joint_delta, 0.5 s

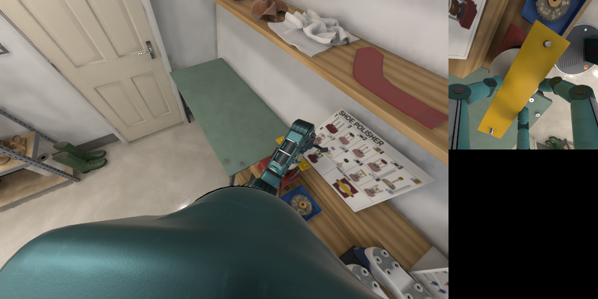R joints 21 29 94 -16 -86 -159, 534 -204 282, 0 0 -100, -69 72 0, 56, tips 0 -42 152, 29 16 151, -29 17 151. Torso joints 830. Camera 95 19 929, 49 14 -86, 27 -96 0

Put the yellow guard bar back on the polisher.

R500509522506473484507t500496500i503501501m497501501
